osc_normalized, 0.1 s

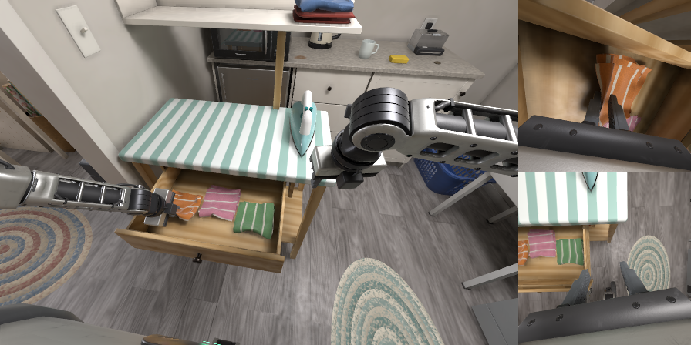R 407 -102 1018, 30 0 -95, 18 -98 5, 54. L 423 365 739, 40 0 -92, 92 -1 40, 15. Base. Head 9 49. Camera 117 12 1355, 65 10 -75, 15 -99 0

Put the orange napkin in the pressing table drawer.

[0.000, 0.000, 0.000, 0.000, 0.000, 0.000, 0.01, 0.022, 0.002, 0.003, 0.000, 0.000, 0.000, 0.46, 0.000, 0.000, 0.000, 0.000, 0.000]
